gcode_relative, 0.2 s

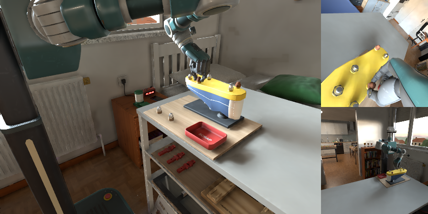R 506 -200 162, 0 0 -100, 23 -97 0, 4, tips 15 33 124, 16 61 125, 6 43 73, -10 40 65, -21 39 58. Base. Camera -50 -673 397, 54 71 -45, 79 -62 -4

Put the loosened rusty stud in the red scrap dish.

G91 G1 X-0.2 Y-0.4 Z-0.1 A0.2 B-0.1 C21.9 S0.0
M100 (thumb) 0.1 3.1 -1.2
M100 (index) 0.0 -2.6 -1.2
M100 (middle) 0.0 0.0 -1.3
M100 (ring) 0.0 -0.3 -1.3
M100 (little) 0.9 0.6 -1.9
